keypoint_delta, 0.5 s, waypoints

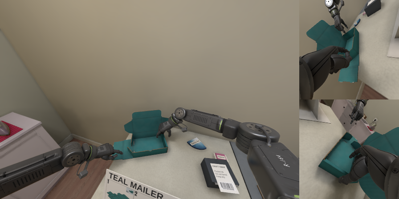R 89 558 407, -2 100 0, -100 -2 -10, 45, tips 12 0 104, 13 79 105, 5 36 62, -9 34 55, -18 33 50. L -201 556 269, 11 99 8, -80 13 -59, 0, tips 27 -65 79, 24 -92 102, 4 -34 54, -9 -31 49, -19 -32 46. Base. Camera 1449, 0 55 83, 100 0 0

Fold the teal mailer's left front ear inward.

R442520499498500500507502502t500499500i500500500m500500499r500500500l500500500 L495538522501501499501501499t500500500i500500500m500500500r500500500l500500500 B500500500
